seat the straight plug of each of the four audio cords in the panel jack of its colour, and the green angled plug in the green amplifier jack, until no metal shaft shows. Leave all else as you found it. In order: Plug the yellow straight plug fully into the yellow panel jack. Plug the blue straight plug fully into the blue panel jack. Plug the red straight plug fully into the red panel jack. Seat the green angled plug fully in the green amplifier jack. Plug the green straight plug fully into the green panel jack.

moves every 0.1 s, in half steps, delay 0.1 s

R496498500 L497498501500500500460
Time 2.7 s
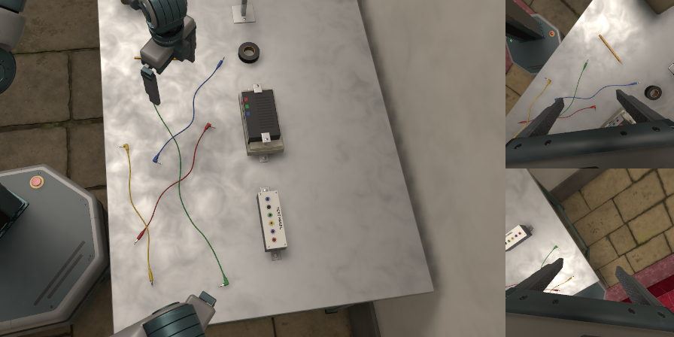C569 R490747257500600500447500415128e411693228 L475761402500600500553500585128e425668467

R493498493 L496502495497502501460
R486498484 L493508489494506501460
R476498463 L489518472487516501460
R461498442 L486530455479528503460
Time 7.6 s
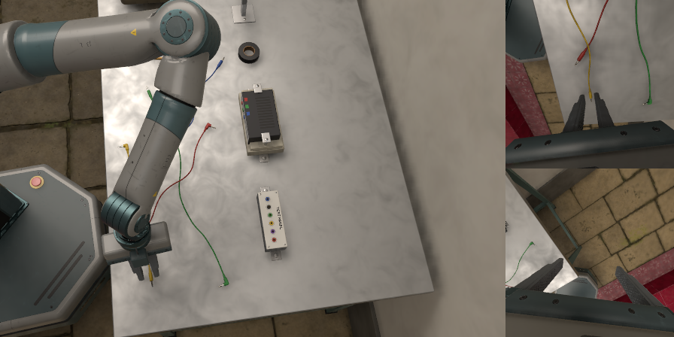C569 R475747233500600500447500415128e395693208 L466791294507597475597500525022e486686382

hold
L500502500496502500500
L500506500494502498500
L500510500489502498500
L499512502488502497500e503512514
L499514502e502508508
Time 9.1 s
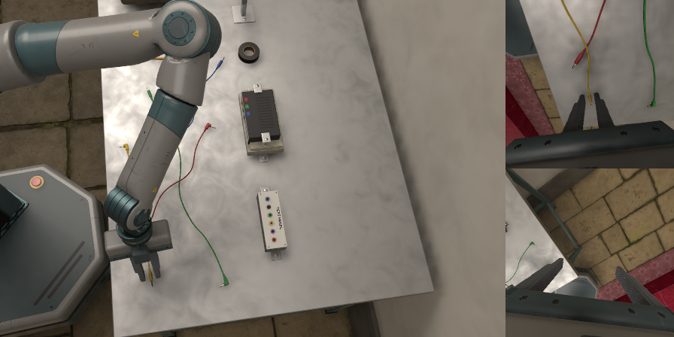C569 R475747233500600500447500415128e395693208 L467796294508594468597500524022e486688384

hold
hold
L497496501
L497490501
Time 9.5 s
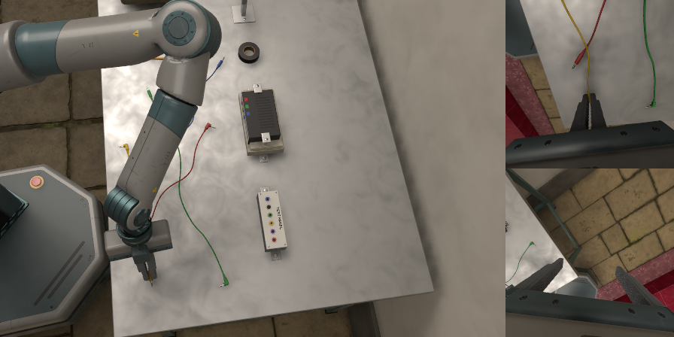C569 R475747233500600500447500415128e395693208 L467796294508594468597500524006e486688384

L497480501
L497468501
L498462499
L498464499
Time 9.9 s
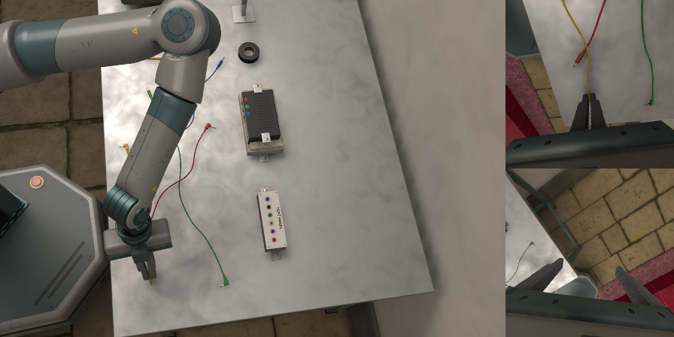C569 R475747233500600500447500415128e395693208 L467792294508594468597500524006e485685385

L497472501
hold
L497492501
hold
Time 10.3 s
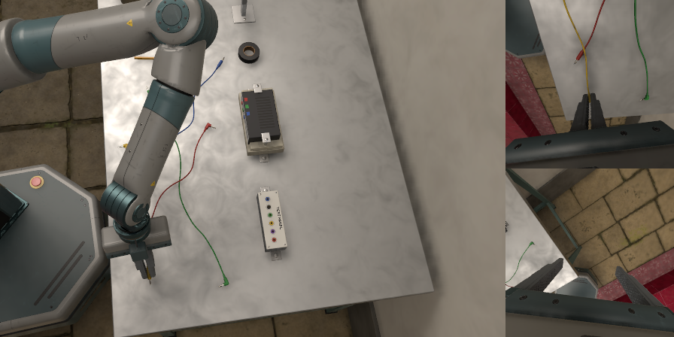C569 R475747233500600500447500415128e395693208 L467789294508594468597500524006e484683386

hold
L500490504500502500500
L502482511500506500500
L510474530501516498500
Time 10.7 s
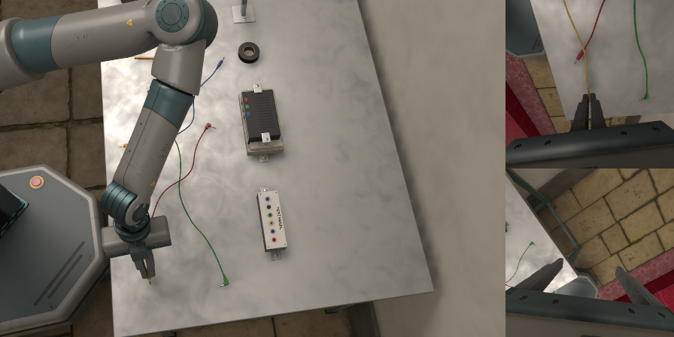C569 R475747233500600500447500415128e395693208 L467788294507594468597500523006e484682387

L519472545500528496500e493496567
L534474566504546490500e491502589
L550476579508560484500e488506597
L572480588509574470500
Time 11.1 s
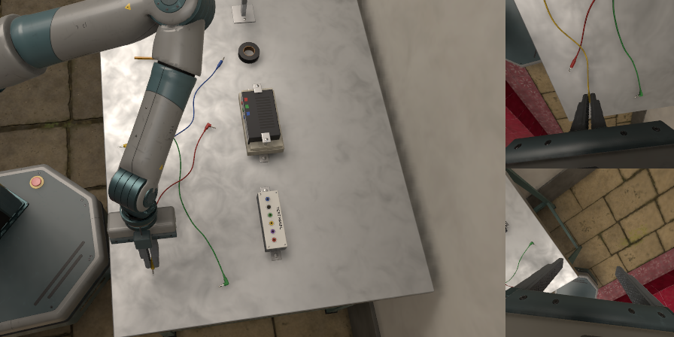C569 R475747233500600500447500415128e395693208 L471784302505594468600497505006e482681400

L588484589511580457500
L604488583510580443500
L615490573511574431500e481512575
L622490558513566420500
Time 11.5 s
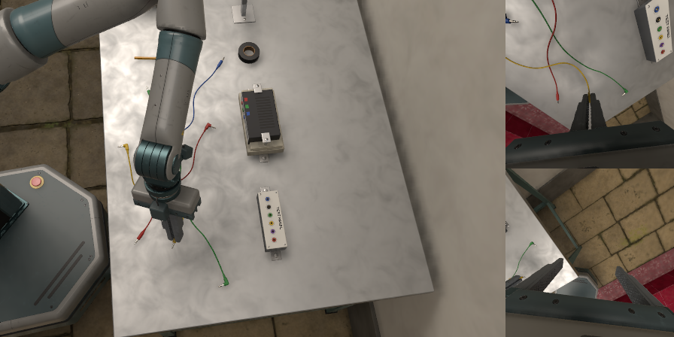C569 R475747233500600500447500415128e395693208 L486782317514594469588474461006e478682417

L623488545514558414500e490504531
L623486530517552409500e497502508
L619482518521546407500e508512491
L611480509528542407500e521526475
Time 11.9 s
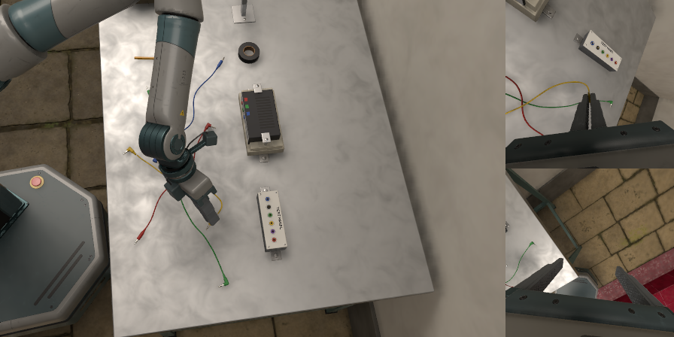C569 R475747233500600500447500415128e395693208 L507780325546582467550445433006e477683421

L603476502535540408500
L591474494540542411500
L579474491542544415500
L566476490544550419500
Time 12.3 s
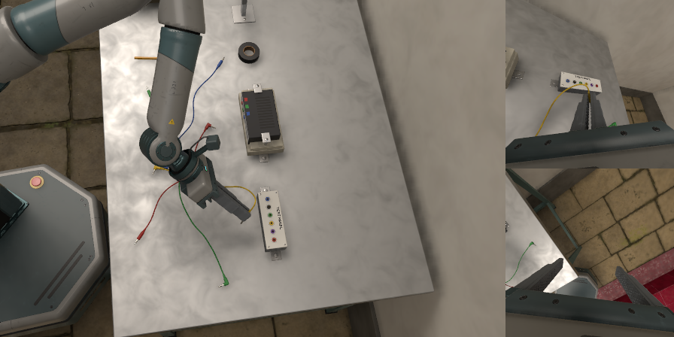C569 R475747233500600500447500415128e395693208 L524777326574558466503447415006e481687415

L552480493543554425500
L538488493539560435500
L527496496534562446500
L515504498528556459500
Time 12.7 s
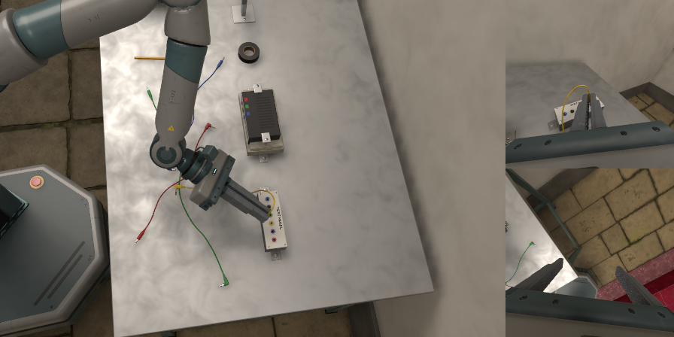C569 R475747233500600500447500415128e395693208 L533775325581535453459477412006e481690417

L509512501524548473500
L503518499521532485500
L500520500516518494500
L498518499510508499500
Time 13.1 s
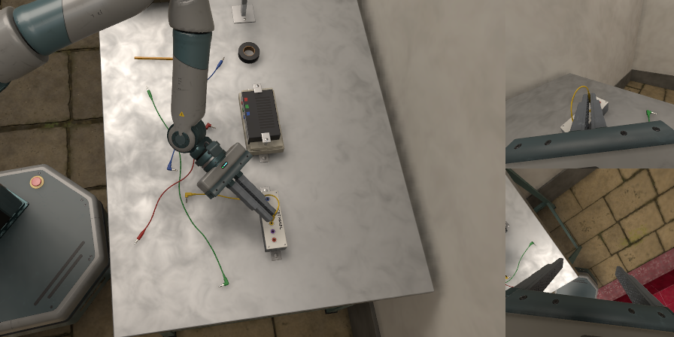C569 R475747233500600500447500415128e395693207 L535778325571531437434499424006e480692422

L498514499506502502500
hold
hold
hold
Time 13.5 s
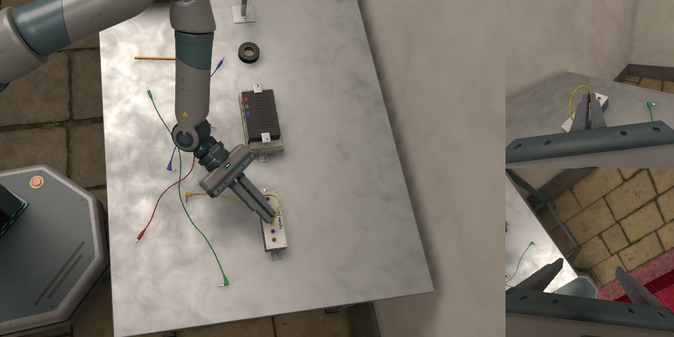C569 R475747233500600500447500415128e395693208 L535780325571534438434500425006e480692421

hold
hold
hold
hold
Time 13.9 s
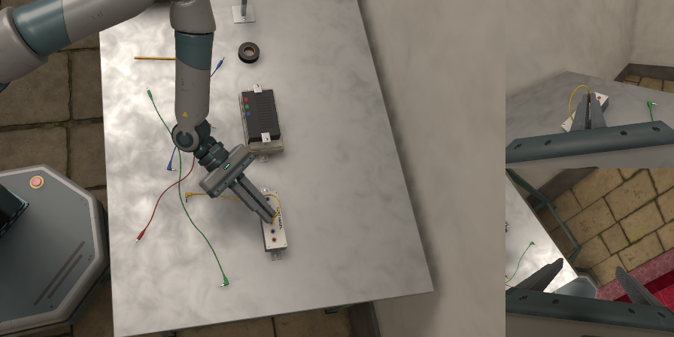C569 R475747233500600500447500415128e395693208 L535780325571534438434500425006e480692421

hold
hold
hold
hold
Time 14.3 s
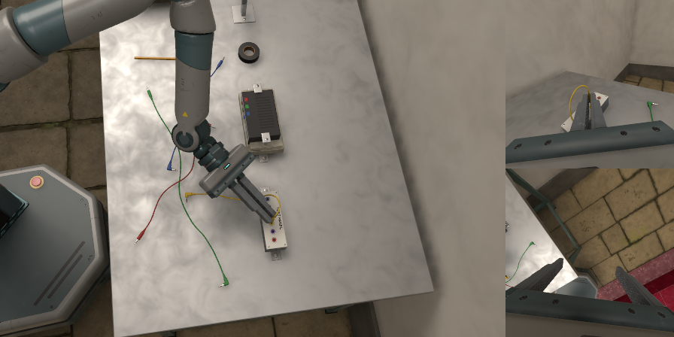C569 R475747233500600500447500415128e395693208 L535780325571534438434500425006e480692421

L497498498
L498500499
L498502499
L498506499
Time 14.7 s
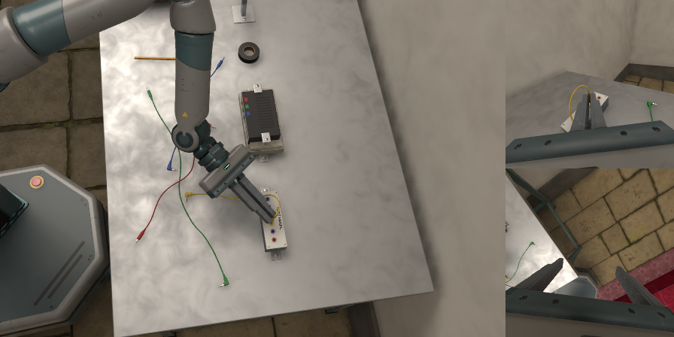C569 R475747233500600500447500415128e395693208 L535780324571534438434500425006e480692421

L498508499
L498510499
L498510499
L496512500
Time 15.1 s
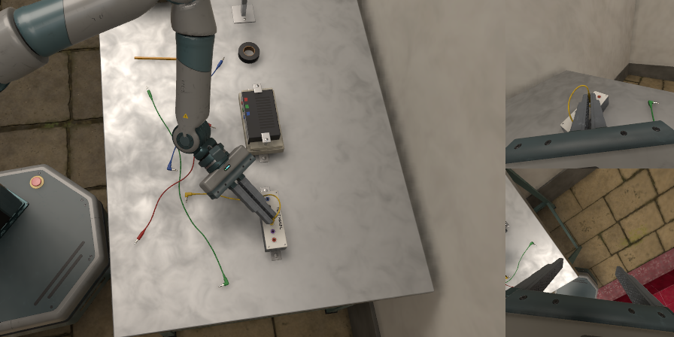C569 R475747233500600500447500415128e395693208 L536782324571533438434500425006e481693420

L496514500
L496516500
L497516498
L496518500
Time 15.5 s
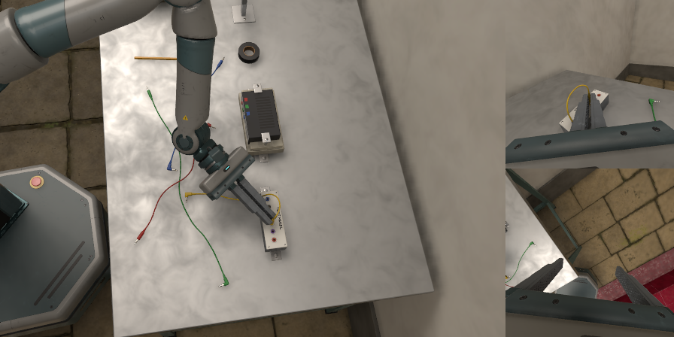C569 R475747233500600500447500415128e395693208 L536783324571532438434500425006e481695420

L497520501
L497524501
L497526501
hold
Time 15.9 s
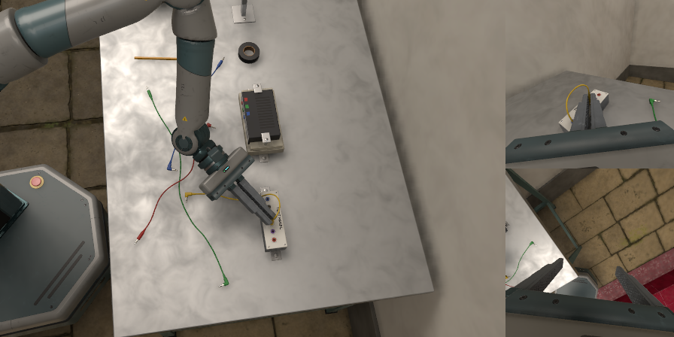C569 R475747233500600500447500415128e395693208 L536784324572531438434500425006e482697420

L496514500
L496510500
L496506500
L496500500
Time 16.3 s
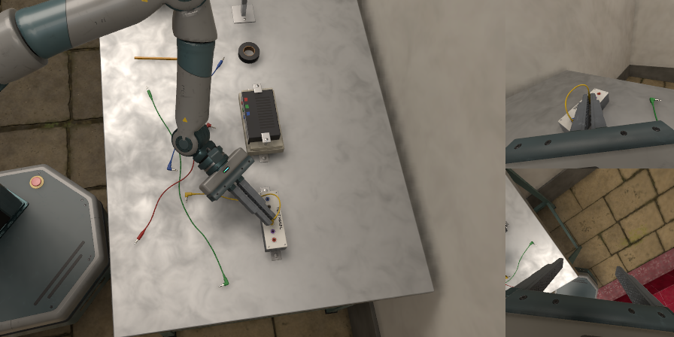C569 R475747233500600500447500415128e395694208 L536784324571531437434500425006e482697420

L496496500
L496492500
hold
hold
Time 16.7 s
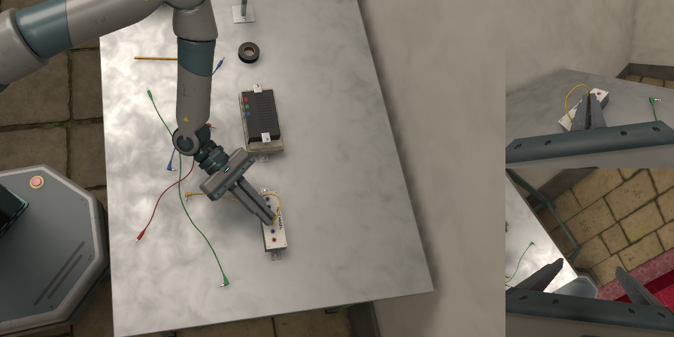C569 R475747233500600500447500415128e395693208 L536784324571534438434500425006e481695420

hold
L496494500498500499516
hold
L491496506500500500500
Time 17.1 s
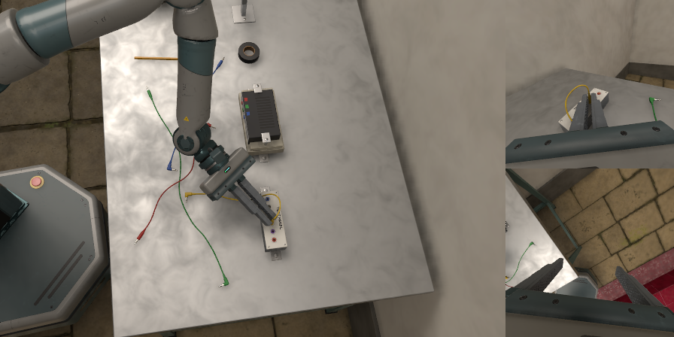C569 R475747233500600500447500415128e395693207 L535783324571533438434500425022e481695420

L486494510
L482490517505504503500
L479484522511506509500
L477478528517514518500
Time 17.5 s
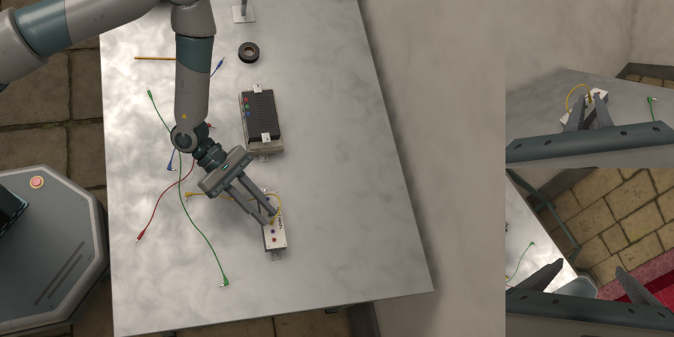C569 R475747233500600500447500415128e395693208 L534783326570535437433500426022e479692423

L476474537524524525500
L472472551533534530500
L470472566539542532500
L466472587545548531500
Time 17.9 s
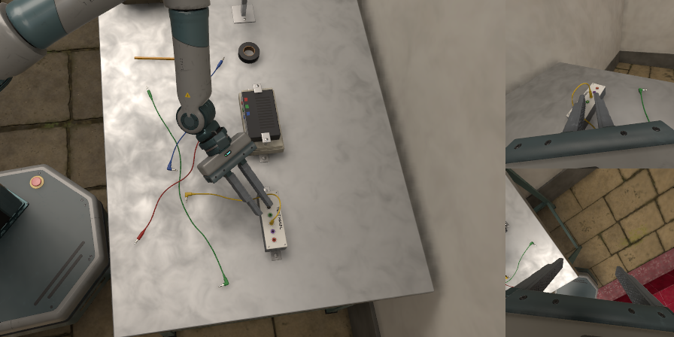C569 R475747233500600500447500415128e395693207 L529779334551556435421500438022e470679431

L464472605548552528500
L460474624552552526500e443470556
L458476641554552523500e451478547
L455482654555550518500
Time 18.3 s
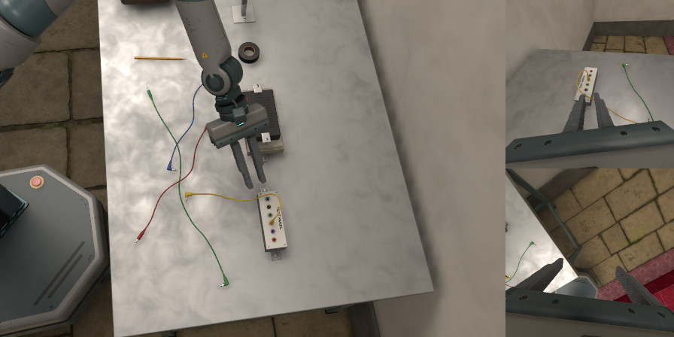C569 R475747233500600500447500415128e395693208 L523775353522579442406501465022e459672442

L455486661554548515500
L455492661552546512500
L457496662550544508500
L458502663550544503500
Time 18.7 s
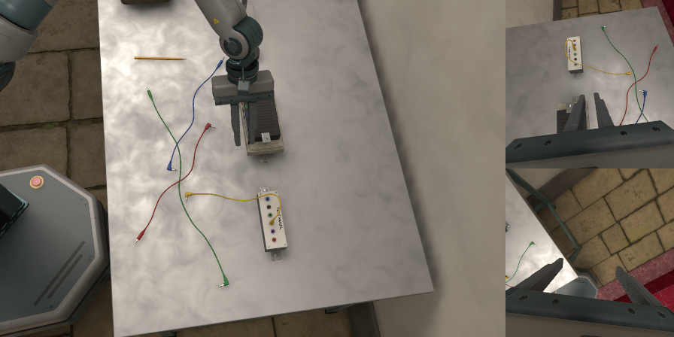C569 R475747233500600500447500415128e395693208 L517773376505592461401500488022e452668447

L458506663549544501500e474464496
L459514661549544498500e475460491
L460520660548544495500
L461528658550544492500
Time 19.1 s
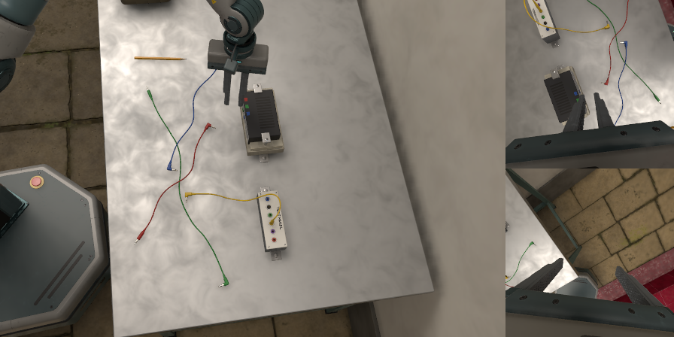C569 R475747233500600500447500415128e395693207 L509776406499599489401500516022e446663448

L463536652551546487500
L468542633546544487500
L474546609537538486500
L480546580528528489500e517484466
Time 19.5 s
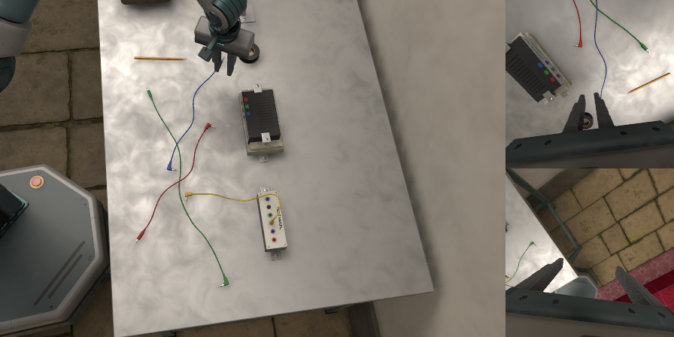C569 R475747233500600500447500415128e395693208 L504782427505599512407500537022e443657445

L485546554519518493500e525496471
L490536531510510495500e527504477
L493526515
L496516507
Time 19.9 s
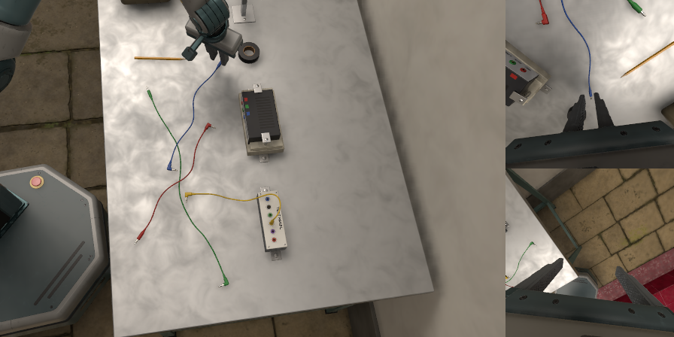C569 R475747233500600500447500415128e395693208 L502789436511597522412500547022e446656442

L498510503
hold
L498502499
hold
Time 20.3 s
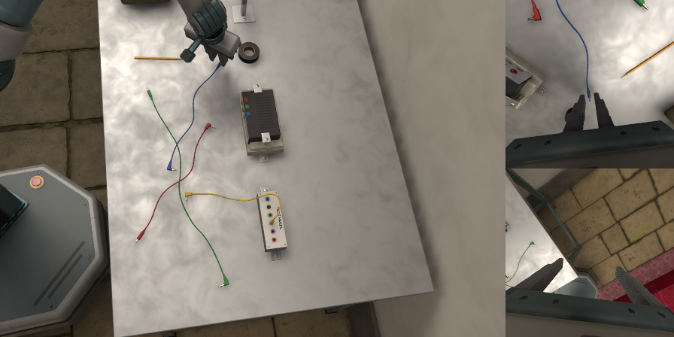C569 R475747233500600500447500415128e395693207 L502791437511597522412500547022e447657442

hold
hold
L498504499503502499500
L497512498
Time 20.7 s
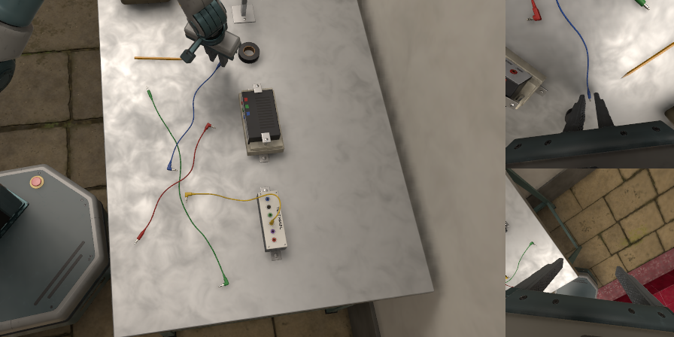C569 R475747233500600500447500415128e395693207 L502792437512597522412500547022e447657441

L498518496
L498520496501500498500
L498516499
L497514501
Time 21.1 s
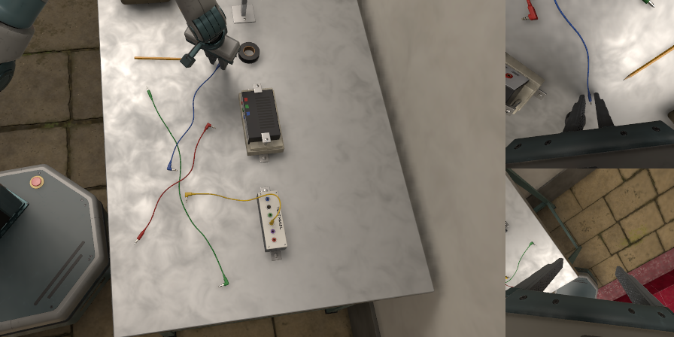C569 R475747233500600500447500415128e395693208 L502795436512597523412499548022e450659440

hold
hold
hold
hold
L497498501500500500478
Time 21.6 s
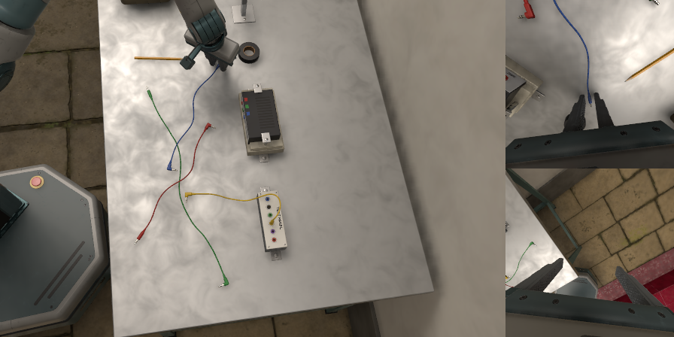C569 R475747233500600500447500415128e395693207 L502796436512597523412500548022e451660440

hold
hold
hold
L498494499
L498488499
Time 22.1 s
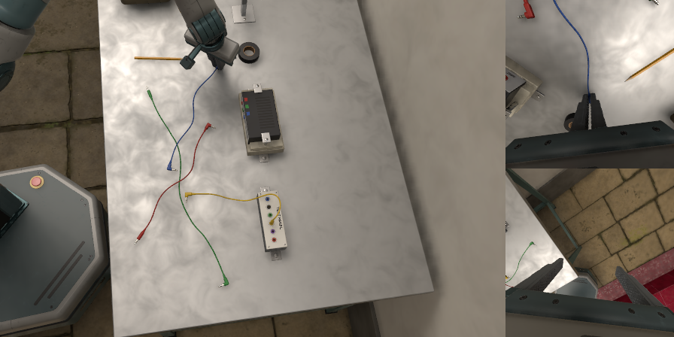C569 R475747233500600500447500415128e395693207 L502796436512597523412500548006e451660440

L498478499
L496466500
L496462500
L496462500
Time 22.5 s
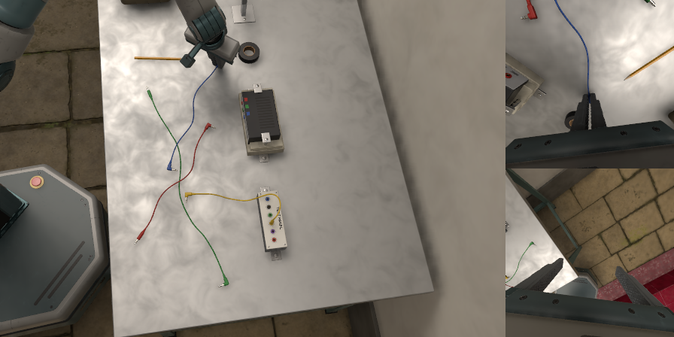C569 R475747233500600500447500415128e395693208 L502793436512597523412500548006e448657441

L498472499
hold
L498492499
hold
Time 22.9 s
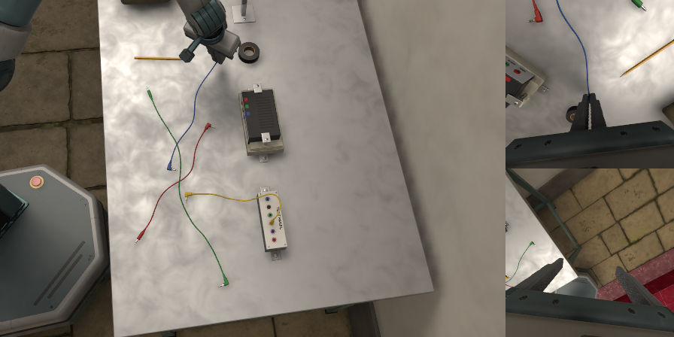C569 R475747233500600500447500415128e395693208 L502789436512597523412500548006e446656441

hold
hold
L497488498
L497478493497500501500
L494464484487498501500
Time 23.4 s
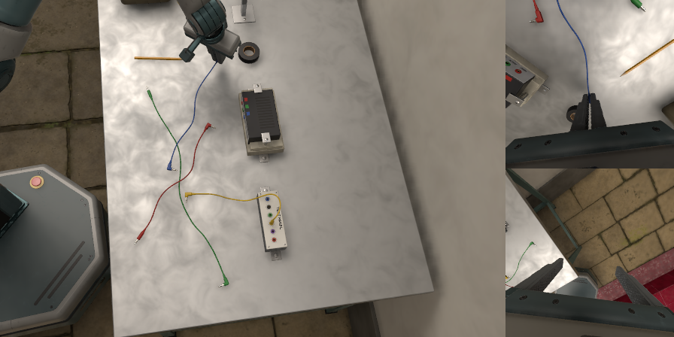C569 R475747233500600500447500415128e395693208 L502787436512597522412500548006e445655441

L489454472476494504500
L489448458461484509500
L492446445449474513500
L499448431435462516500
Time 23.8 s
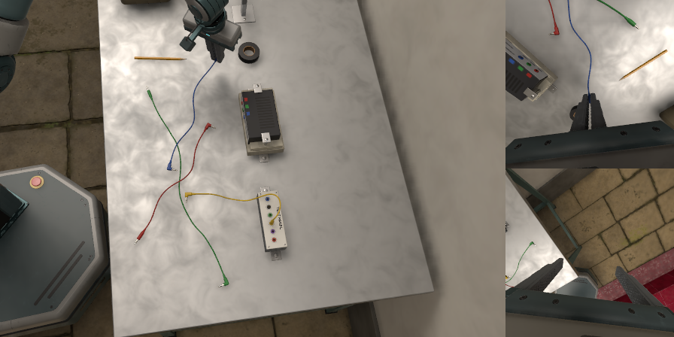C569 R475747233500600500447500415128e395693207 L501780430508600506409505540006e436657452

L505450421427452518500
L511454415423444517500
L518456412422440519500e478590569
L526460407420438518500e483590560
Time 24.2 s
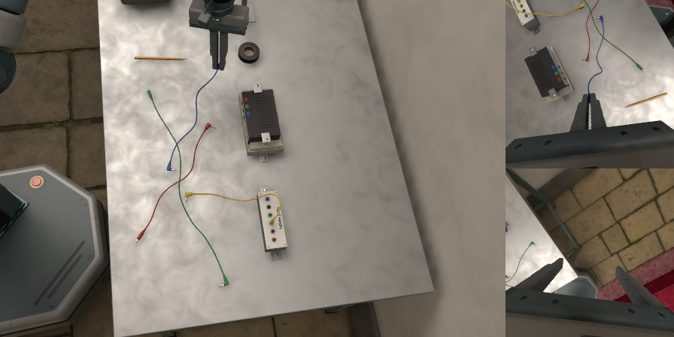C569 R475747233500600500447500415128e395694208 L503772417503594465401506508006e429671466

L533462403419438520500e490592553
L539466397420438518500
L541470394422438519500
L544474390426438519500
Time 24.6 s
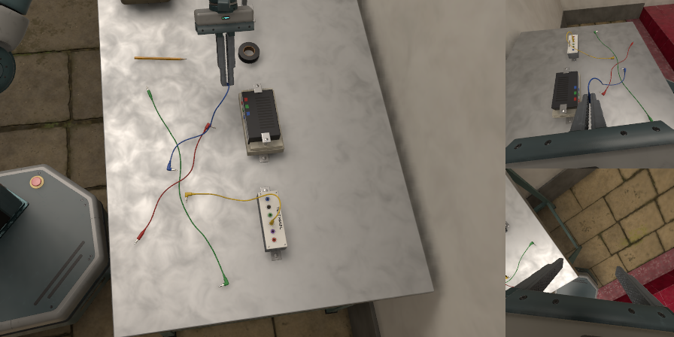C569 R475747233500600500447500415128e395693207 L510766398515566426406488469006e427685474

L545478389433436519500
L547484388441434519500
L545488389448434519500
L537494405459442516500
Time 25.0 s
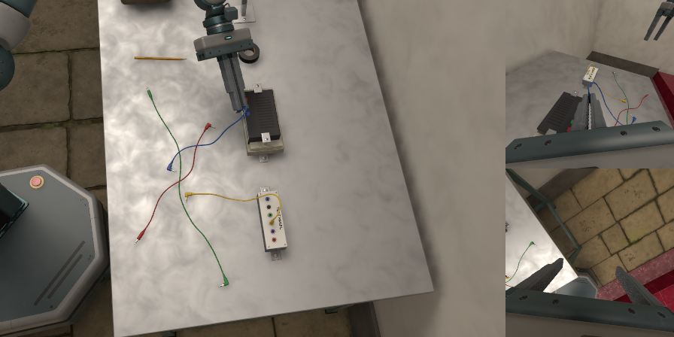C569 R475747233500600500447500415128e395693207 L518764382536543417422466448006e428698478

L528498423473452513500
L521500437481460512500
L519502444486462510500
L520504439488458511500
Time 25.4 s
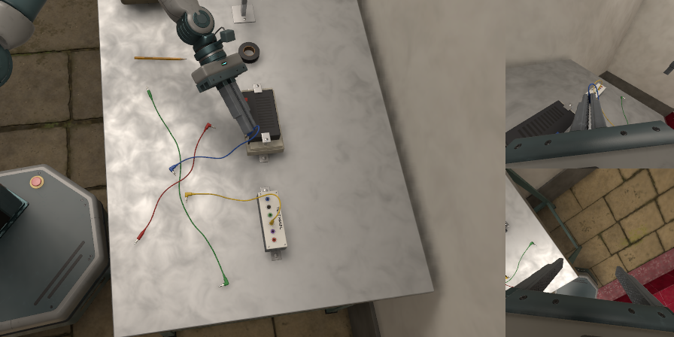C569 R475747233500600500447500415128e395693207 L523764370554535423440452436006e431709478

L523506427491450511500
L525506419493442512500
L524508421498440511500
L521510430504440509500
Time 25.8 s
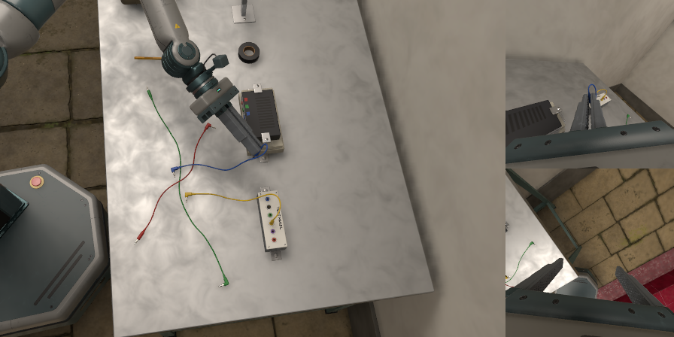C569 R475747233500600500447500415128e395693207 L527766357572536441465445424006e444721472

L518512438510440506500
L514514445516440505500
L512516448521438504500
L511518453528436501500
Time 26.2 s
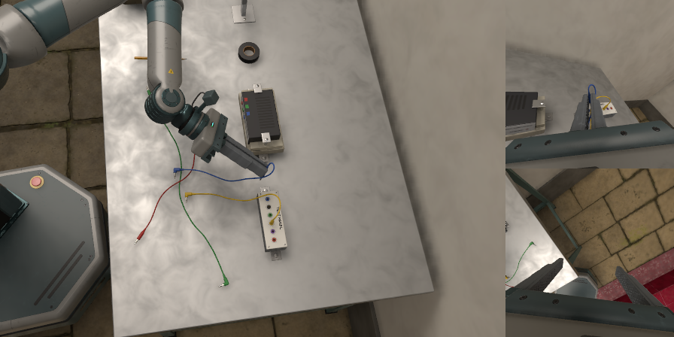C569 R475747233500600500447500415128e395693207 L531769347585543470495450414006e466732451

L508518458531436500500e620558292
L503514469527448498500
L500508481521462497500
L499506490515474498500
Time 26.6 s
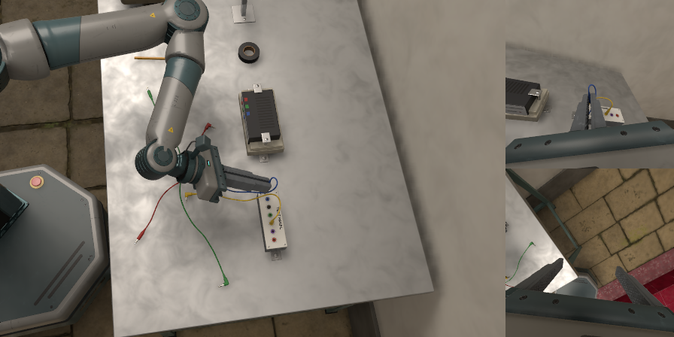C569 R475747233500600500447500415128e395693208 L532772341589544506524464410006e482740423

L500506493514478497500
L499506490513480499500
L497508486513482499500e527468424
L497508486514482500500e534414417
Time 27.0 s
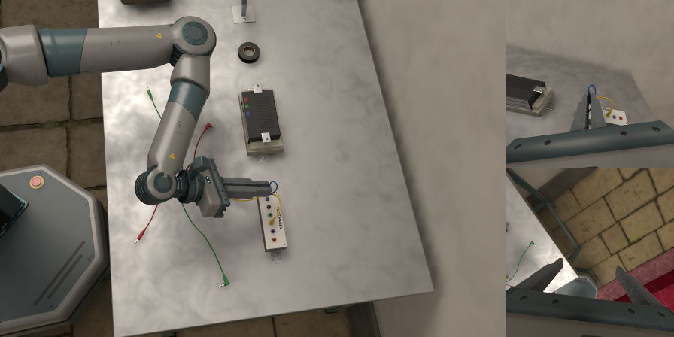C569 R475747233500600500447500415128e395693208 L532774339588543519534471410006e486741411

L499506490515480498500e536366402
Re505504503 L500506496520476498500e529364388
L501506498520474498500e518378381
L501508498523474498500e508404375
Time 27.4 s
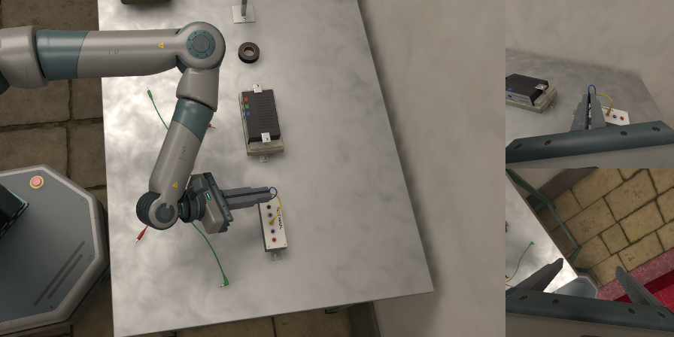C569 R475747233500600500447500415128e395693208 L533775338586539533543479412006e491720394

L501512498527476498500e500426370
L499514497532478499500e493446373
L499514502532484499500e492470398
L498514506526490500500e493490432
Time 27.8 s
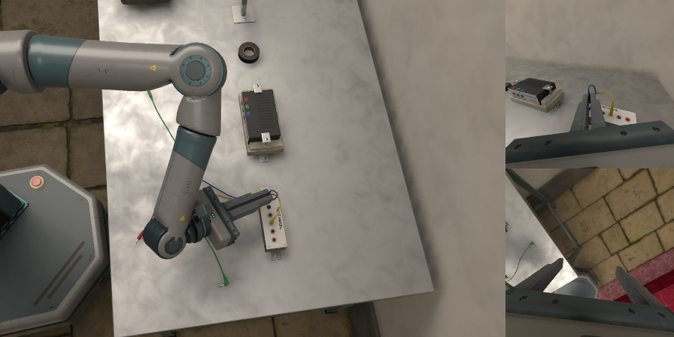C569 R475747233500600500447500415128e395694208 L533778338582531549553493416006e491710374

L500510512518496502500
L500506512511500502500
hold
L498500503
